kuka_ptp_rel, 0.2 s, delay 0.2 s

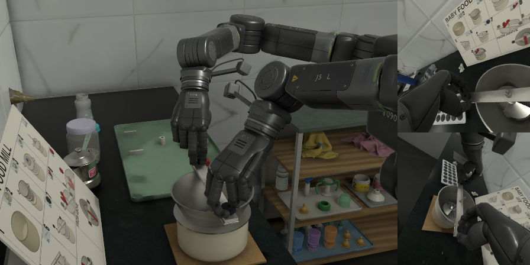R joints 103 38 -92 91 107 -58 -18, 521 -79 155, 0 -1 -100, 37 93 -1, 18, tips 14 30 124, 24 62 125, 6 63 125, -10 40 59, -21 39 53. L joints 122 27 -114 105 75 -80 104, 521 118 155, -1 0 -100, -90 -43 1, 18, tips 16 -30 124, 24 -63 125, 6 -63 125, -9 -40 58, -21 -40 53. Torso joints 258. Base. Camera 739 738 589, -23 -88 -41, -97 26 -1

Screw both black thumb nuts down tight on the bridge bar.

R: PTP_REL {A1 3.95, A2 -1.81, A3 -4.29, A4 4.67, A5 -12.81, A6 -3.10, A7 28.35}
R: GRIP(3.4)
R: SET_ring({ring_x 0.1, ring_y 0.8, ring_z -0.9})
R: SET_little({little_x -0.4, little_y 0.9, little_z -1.0})
L: PTP_REL {A1 -1.35, A2 5.02, A3 1.11, A4 0.02, A5 2.61, A6 10.12, A7 -20.12}
L: GRIP(3.6)
L: SET_ring({ring_x -0.3, ring_y -1.3, ring_z -1.0})
